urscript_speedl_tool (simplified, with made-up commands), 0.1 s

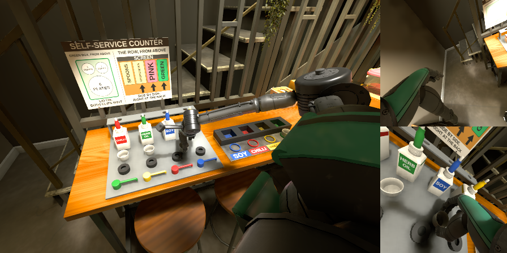R -22 489 525, 0 100 0, -14 0 99, 36, tips 15 20 124, 24 72 125, 7 72 125, -10 41 65, -21 39 59. L -492 -13 -126, 0 100 0, 71 0 -71, 96, tips 15 12 123, 21 -106 124, 4 -106 125, -13 -107 122, -28 -104 102. Base. Head -45 36. Camera 524, 0 59 81, 100 -1 0

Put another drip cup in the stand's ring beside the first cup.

right: speedl(in_tool([-0.010, -0.001, -0.043, 0.00, 0.00, 0.09]), a=5)
right: rq_move(200)
right: set_thumb([0.000, 0.000, 0.000])
right: set_index([-0.004, -0.011, -0.002])
right: set_middle([0.000, -0.019, -0.006])
right: set_ring([0.000, 0.000, -0.013])
right: set_little([0.000, 0.000, 0.000])
left: speedl(in_tool([0.000, 0.000, 0.000, 0.00, 0.00, 0.00]), a=5)
left: rq_move(0)
left: set_thumb([0.000, 0.000, 0.000])
left: set_index([0.000, 0.000, 0.000])
left: set_middle([0.000, 0.000, 0.000])
left: set_ring([0.000, 0.000, 0.000])
left: set_little([0.000, 0.000, 0.000])
set_base([0.000, 0.000, 0.00])
set_head([0.00, 0.00])
